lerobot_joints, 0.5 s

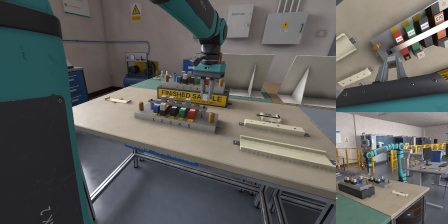R joints 10 0 103 -1 77 4, 640 -106 928, -1 -1 -100, 24 97 -1, 21. Base. Camera 24 -192 1107, 85 35 -39, 38 -92 1
{"j1.pos": 10.1, "j2.pos": -0.3, "j3.pos": 103.4, "j4.pos": -0.6, "j5.pos": 77.0, "j6.pos": 4.1, "grip.pos": 19, "forward.pos": 0.0, "left.pos": 0.0, "turn_left.pos": 0.0}

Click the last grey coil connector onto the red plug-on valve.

{"j1.pos": 5.6, "j2.pos": 3.0, "j3.pos": 102.9, "j4.pos": 0.0, "j5.pos": 74.4, "j6.pos": -5.9, "grip.pos": 0, "forward.pos": 0.0, "left.pos": 0.1, "turn_left.pos": 0.0}
